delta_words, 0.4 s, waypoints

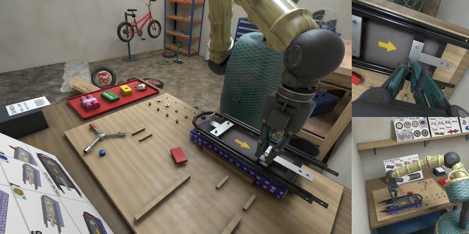R 243 312 329, 0 100 0, 70 0 -72, 13. Camera 415, 3 56 83, 100 -5 0

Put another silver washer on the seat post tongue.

R right 4 down 4 away 4 tipaway 0 close 1
